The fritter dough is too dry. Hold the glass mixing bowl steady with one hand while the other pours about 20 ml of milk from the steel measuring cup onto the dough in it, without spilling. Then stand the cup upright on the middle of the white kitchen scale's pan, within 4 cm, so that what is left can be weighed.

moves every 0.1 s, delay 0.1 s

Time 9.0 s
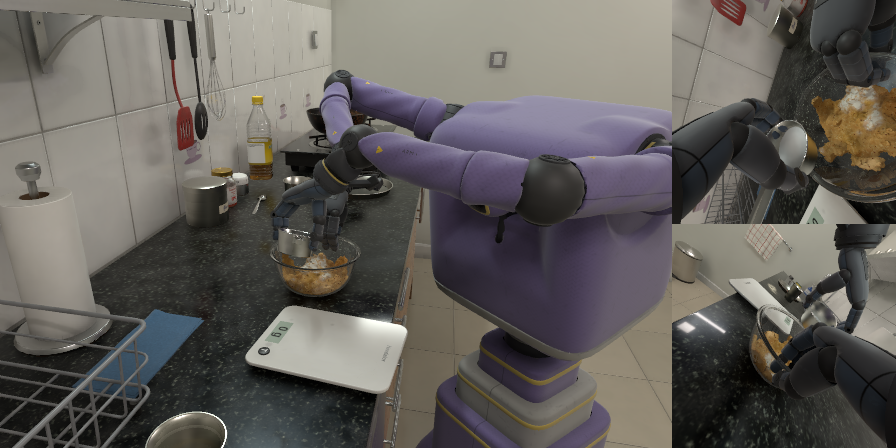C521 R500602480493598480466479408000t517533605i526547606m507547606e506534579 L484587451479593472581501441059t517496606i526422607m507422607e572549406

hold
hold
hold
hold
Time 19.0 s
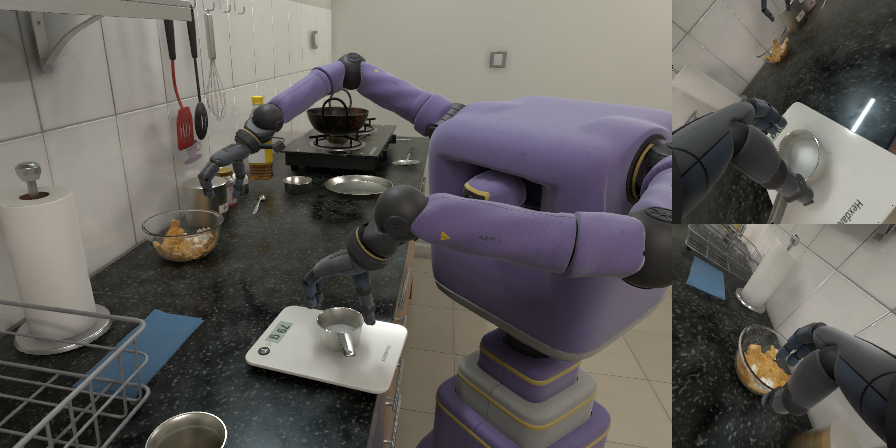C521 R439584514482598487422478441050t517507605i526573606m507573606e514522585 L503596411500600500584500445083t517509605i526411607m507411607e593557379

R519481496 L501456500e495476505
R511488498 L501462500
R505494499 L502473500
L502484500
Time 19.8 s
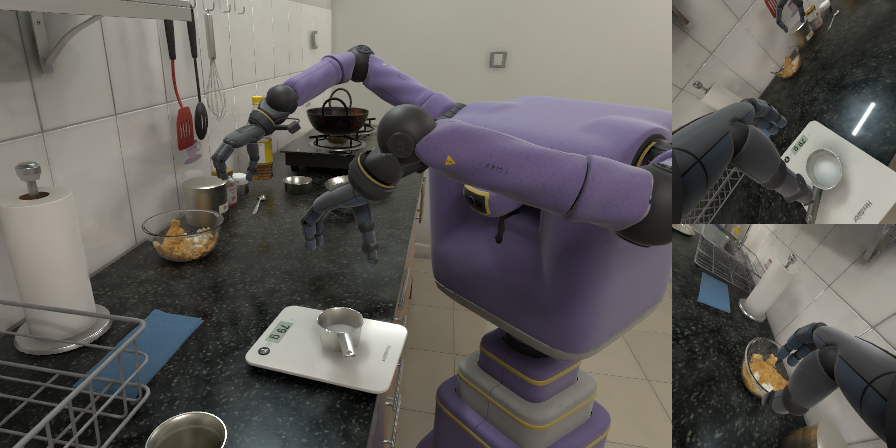C521 R447575512483598487422478441050t517507605i526573606m507573606e519519588 L503574411500600500584500446083t517509605i526411607m507411607e592546381

hold
hold
hold
hold
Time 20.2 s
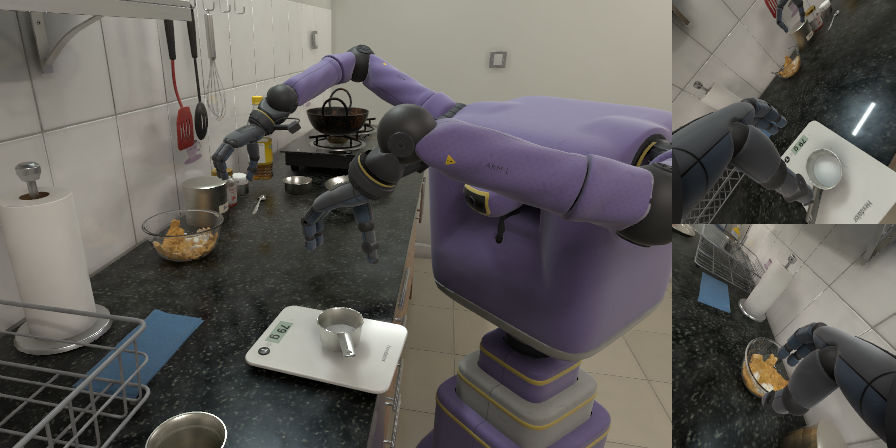C521 R447575512483598487422478441050t517507605i526573606m507573606e519518589 L503574411500600500584500446083t517509605i526411607m507411607e592546381

hold
hold
hold
hold
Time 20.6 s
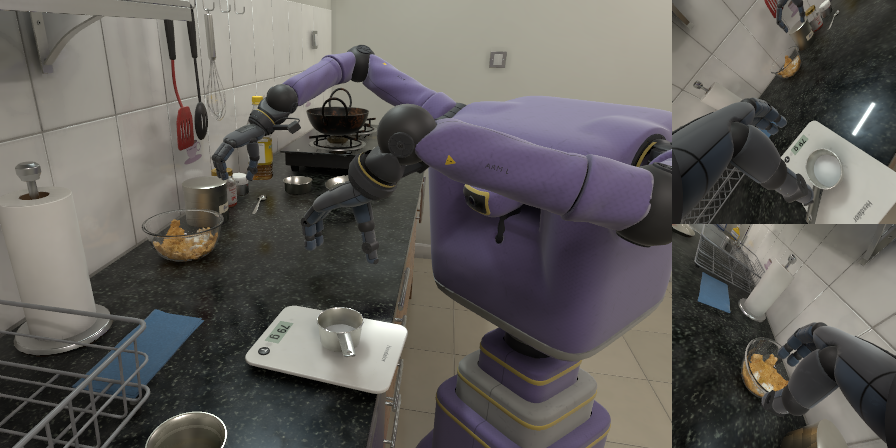C521 R447575512483598487422478441050t517507605i526573606m507573606e519518589 L503574411500600500584500446083t517509605i526411607m507411607e592546381

hold
hold
hold
hold
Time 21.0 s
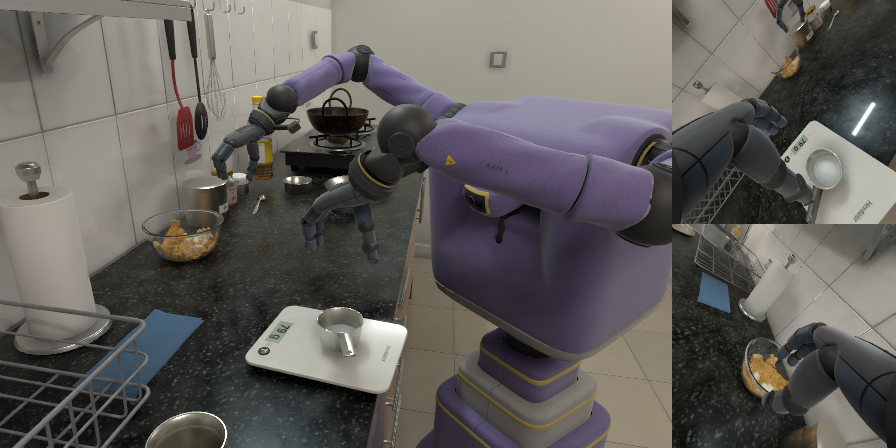C521 R447575512483598487422478441050t517507605i526573606m507573606e519519589 L503574411500600500584500446083t517509605i526411607m507411607e592546381

hold
hold
hold
hold
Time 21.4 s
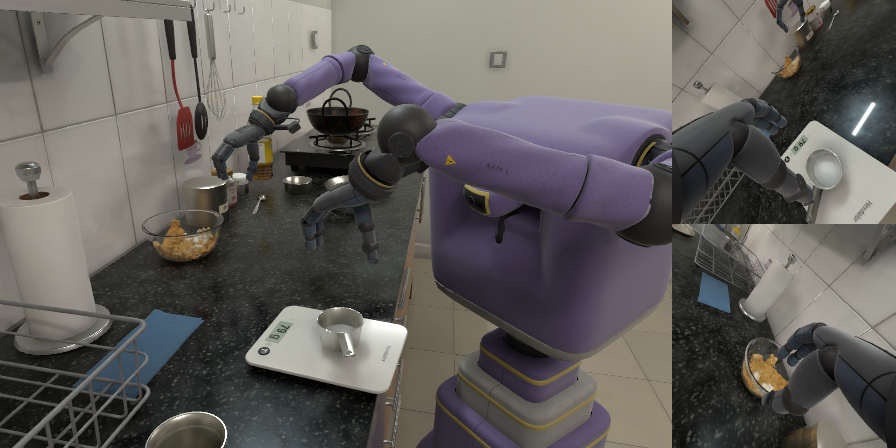C521 R447575512483598487422478441050t517507605i526573606m507573606e519519589 L503574411500600500584500446083t517509605i526411607m507411607e592546381

done
